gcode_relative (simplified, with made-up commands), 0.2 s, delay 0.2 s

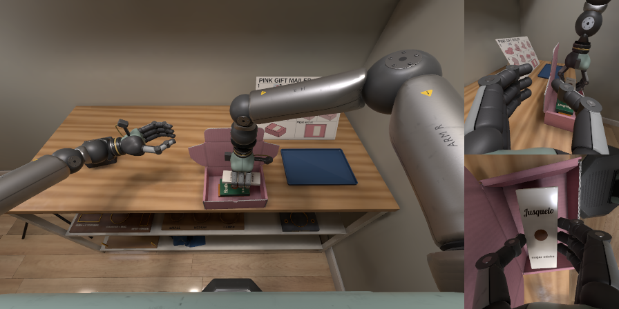R 513 -34 122, 0 -1 -100, -100 7 0, 45, tips 0 -32 145, 23 31 147, 0 31 146, -23 31 147. L 587 213 256, 28 -96 0, -96 -28 -1, 30, tips 0 25 145, 23 -23 147, 0 -23 147, -23 -23 147. Base. Camera 132 3 724, 63 0 -78, 0 -100 0

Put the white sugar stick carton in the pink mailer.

T1 G91 G1 X-0.1 Y0.9 Z-0.5 A0.1 B0.1 C0.2 S30.5
T2 G91 G1 X0.0 Y0.0 Z0.0 A0.0 B0.0 C0.0 S30.5
